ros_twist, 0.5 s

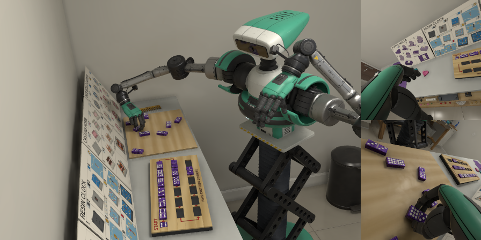R 383 -551 25, -2 2 -100, -24 97 3, 23, tips 15 26 125, 24 64 126, 7 65 126, -10 40 66, -21 39 60. L 340 332 419, 3 -1 -100, -100 -1 -3, 96, tips 15 12 123, 21 -106 124, 4 -106 125, -13 -107 122, -28 -104 102. Base. Camera 1133 1118 992, -46 -76 -46, -84 54 -7

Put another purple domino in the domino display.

right_twist: {linear: {x: 0.007, y: 0.024, z: 0.053}, angular: {x: 0.00, y: 0.00, z: -0.10}}
right_gripper: {position: 0.006}
right_thumb: {thumb_x: 0.002, thumb_y: 0.016, thumb_z: -0.007}
right_index: {index_x: -0.002, index_y: -0.010, index_z: -0.004}
right_middle: {middle_x: 0.000, middle_y: -0.010, middle_z: -0.005}
right_ring: {ring_x: 0.000, ring_y: 0.000, ring_z: -0.007}
right_little: {little_x: 0.002, little_y: 0.002, little_z: -0.009}
left_twist: {linear: {x: 0.000, y: 0.000, z: 0.000}, angular: {x: 0.00, y: 0.00, z: 0.00}}
left_gripper: {position: 0.096}
left_thumb: {thumb_x: 0.000, thumb_y: 0.000, thumb_z: 0.000}
left_index: {index_x: 0.000, index_y: 0.000, index_z: 0.000}
left_middle: {middle_x: 0.000, middle_y: 0.000, middle_z: 0.000}
left_ring: {ring_x: 0.000, ring_y: 0.000, ring_z: 0.000}
left_little: {little_x: 0.000, little_y: 0.000, little_z: 0.000}
cmd_vel: {linear: {x: 0.000, y: 0.000}, angular: {z: 0.000}}
